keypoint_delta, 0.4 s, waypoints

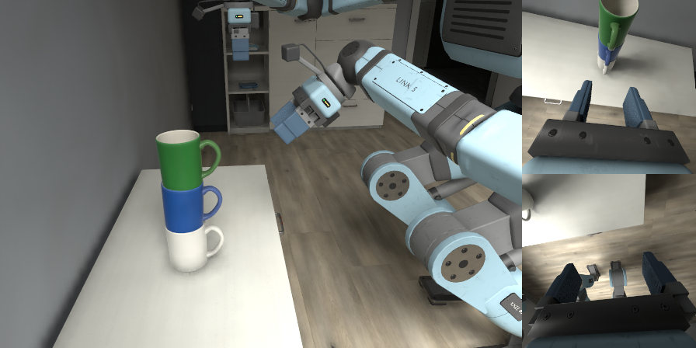R -54 131 1029, 0 100 0, -7 0 100, 94. L 37 221 691, -76 64 -6, -7 0 100, 50. Camera 508, -1 41 91, 100 2 0

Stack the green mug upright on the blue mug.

L501499500500500500501500500
